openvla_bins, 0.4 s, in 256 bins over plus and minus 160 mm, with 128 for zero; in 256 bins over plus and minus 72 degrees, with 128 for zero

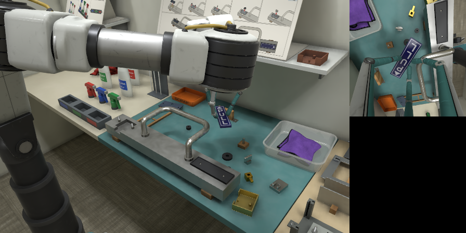R 155 -9 957, 8 85 52, -100 9 0, 28, tips 0 -27 198, 11 13 196, -12 12 196. Base. Camera 672, -8 -85 -52

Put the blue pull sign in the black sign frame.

124 135 116 129 148 141 19 128 128 128 128 128 128 128 128 128 128 128 128
